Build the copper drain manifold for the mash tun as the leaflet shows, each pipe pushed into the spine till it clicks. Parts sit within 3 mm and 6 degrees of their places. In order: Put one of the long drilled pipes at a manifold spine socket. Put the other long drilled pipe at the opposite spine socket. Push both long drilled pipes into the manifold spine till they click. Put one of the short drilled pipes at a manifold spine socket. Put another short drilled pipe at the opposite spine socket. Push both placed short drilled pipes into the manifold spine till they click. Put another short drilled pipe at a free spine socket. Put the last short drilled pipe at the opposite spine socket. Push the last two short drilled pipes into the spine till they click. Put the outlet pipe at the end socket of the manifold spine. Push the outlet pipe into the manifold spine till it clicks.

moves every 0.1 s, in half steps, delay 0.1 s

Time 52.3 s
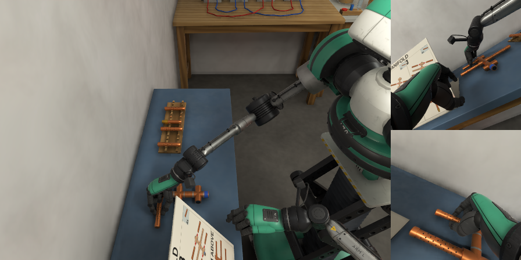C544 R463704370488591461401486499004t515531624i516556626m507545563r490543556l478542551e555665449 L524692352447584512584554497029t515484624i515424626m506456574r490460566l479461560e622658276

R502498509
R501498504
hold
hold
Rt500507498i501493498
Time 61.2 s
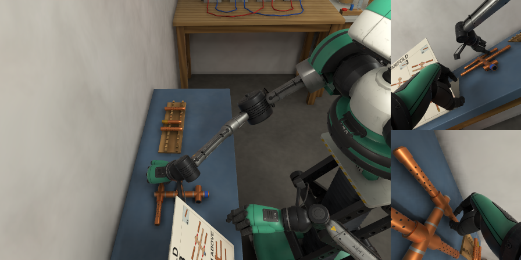C544 R464705400501586551400501502004t515533624i516558625m506545563r490542556l478541551e545654437 L524692352447584512584554497029t515484624i515424626m506456574r490460566l479461560e622658276

hold
hold
R500498500t500507498i501493498 L488498507497498497500t500494500i499506500
Rt501500500i500499500 L470498516492496491500
R500496500t500499500i500501500 L446500526484494483500t500494500i500506500
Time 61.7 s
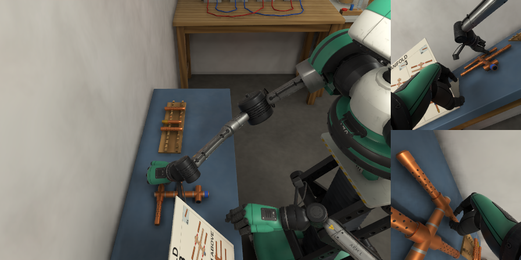C544 R464705399501586551400500502005t515532624i516559626m506545563r490542556l478541551e545654437 L522692353449585509586552497023t515479624i515428626m506456574r490460566l479461560e619661279

R499496502t500499500i500501500 L423502533478492475500t500495500i500506500
R499490502498500501500t500498500i500502500 L401502537474490467500t500496500e368534586
R503486505496500501500t500497500i500503500 L385502535471488464500i500504499e356514599
R506482516487498500500t500496500i500506500m500498503r500499502l500500502 L379504526470488466500t501490498i502511497m500500498r500500498l500500498e361492602
R510482530477496501500i499505500m500499504r500498506l500499503 L378510518472490469500t500499500i500500499m499500500r500500499l500501500
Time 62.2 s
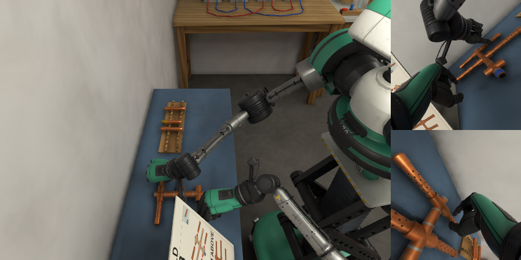C544 R464702400500588547400500501011t515528624i516563626m506545563r490542557l478541552e545654441 L496694360475595483597525496011t515472624i516436625m506457574r490460566l479461559e586667301

R514484544461492503500i499504500m500499507l501497504 L383516507478492477500i500497501m500500501
R519488556451490502500l501499505 L392520497484494485500m500500501r500500501l500500501
R519494562445490502500r500500502 L412524486492496491500
R518496558443490504500m500500502r500500502l500500503 L434524482497498497500
R515500546446490505500m500500502r500500502l500500502 L460520482i499500500
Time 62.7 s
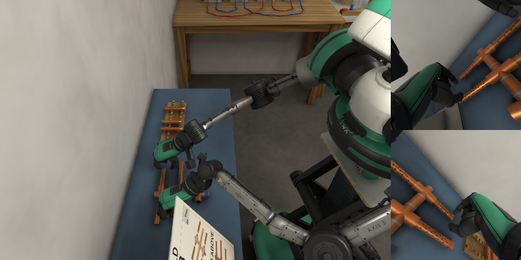C544 R468699413494600505400495494014t515527624i515567626m506543570r490540563l479539558e557661470 L471699359491595469600509499014t515473624i516433626m506456574r490460566l478461560e567658320

R511502533453490505500m500500502r500500502 L477514485
R505504518466494502500m500500502r500500502
R502504509479496502500m500500502
R499504504489498501500m500500502
hold
